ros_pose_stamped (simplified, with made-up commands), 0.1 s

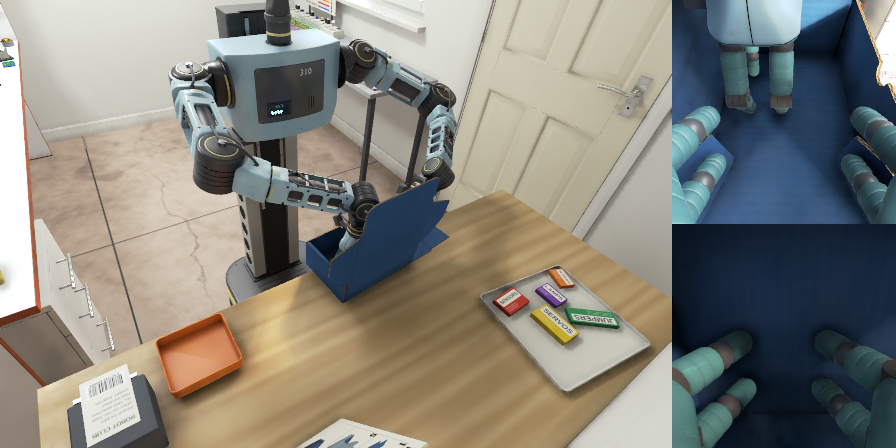R 486 -20 798, 0 0 -100, -10 100 0, 40, tips 19 -28 131, 19 28 131, -19 28 131, -19 -28 131. L 456 77 851, 7 -82 -57, -100 -9 0, 84, tips 19 51 131, 19 -49 131, -19 -50 131, -19 50 131. Base. Camera 982 -432 1513, -62 43 -66, 53 85 5
right_pose: {position: {x: 0.4863, y: -0.0201, z: 0.7976}, orientation: {x: -0.048, y: 0.999, z: 0.000, w: 0.000}}
right_gripper: {position: 0.0397}
right_thumb: {thumb_x: 0.0187, thumb_y: -0.0281, thumb_z: 0.1312}
right_index: {index_x: 0.0186, index_y: 0.0278, index_z: 0.1311}
right_middle: {middle_x: -0.0186, middle_y: 0.0278, middle_z: 0.1311}
right_ring: {ring_x: -0.0186, ring_y: -0.0281, ring_z: 0.1311}
left_pose: {position: {x: 0.4559, y: 0.0774, z: 0.8510}, orientation: {x: 0.656, y: -0.597, z: 0.341, w: 0.311}}
left_gripper: {position: 0.0841}
left_thumb: {thumb_x: 0.0189, thumb_y: 0.0509, thumb_z: 0.1312}
left_index: {index_x: 0.0186, index_y: -0.0494, index_z: 0.1311}
left_middle: {middle_x: -0.0186, middle_y: -0.0497, middle_z: 0.1313}
left_ring: {ring_x: -0.0186, ring_y: 0.0497, ring_z: 0.1314}
base: {forward: 0.0000, left: 0.0000, turn_left: 0.000}

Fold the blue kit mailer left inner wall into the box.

right_pose: {position: {x: 0.4863, y: -0.0203, z: 0.7890}, orientation: {x: -0.048, y: 0.999, z: 0.000, w: 0.000}}
right_gripper: {position: 0.0399}
right_thumb: {thumb_x: 0.0187, thumb_y: -0.0274, thumb_z: 0.1316}
right_index: {index_x: 0.0186, index_y: 0.0286, index_z: 0.1317}
right_middle: {middle_x: -0.0186, middle_y: 0.0290, middle_z: 0.1317}
right_ring: {ring_x: -0.0186, ring_y: -0.0284, ring_z: 0.1310}
left_pose: {position: {x: 0.4570, y: 0.0747, z: 0.8499}, orientation: {x: 0.656, y: -0.597, z: 0.342, w: 0.312}}
left_gripper: {position: 0.0979}
left_thumb: {thumb_x: 0.0189, thumb_y: 0.0568, thumb_z: 0.1309}
left_index: {index_x: 0.0186, index_y: -0.0574, index_z: 0.1309}
left_middle: {middle_x: -0.0186, middle_y: -0.0676, middle_z: 0.1287}
left_ring: {ring_x: -0.0186, ring_y: 0.0671, ring_z: 0.1287}
